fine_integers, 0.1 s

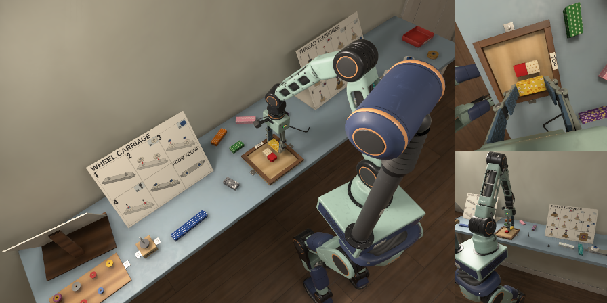R 433 137 70, 0 0 -100, 98 18 0, 62. Base. Camera -335 613 1217, 58 -19 -79, -44 -89 -10
43283,13667,6970,20056,24136,26,6236,0,0,0

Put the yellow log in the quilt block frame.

43244,13759,6370,20090,24120,88,5650,-10,-2,1
